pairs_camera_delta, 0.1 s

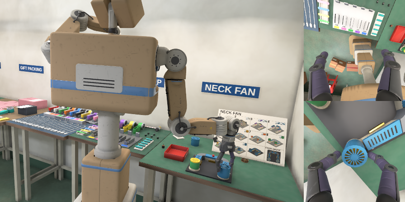R 368 339 1047, -7 98 17, 85 -3 52, 66, tips 0 -41 146, 0 41 147. L -241 -160 1314, -7 98 18, 99 10 -14, 126, tips 0 75 146, 0 -74 147. Base. Camera 558, 7 -98 -18

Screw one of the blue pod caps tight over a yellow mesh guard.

R: position x=+0 y=+0 z=+0 rotation rx=+2.5 ry=-28.6 rz=-5.1 grip=+1 thumb thumb_x=+0 thumb_y=+0 thumb_z=+0 index index_x=+0 index_y=+0 index_z=+0 | L: position x=+0 y=+0 z=+0
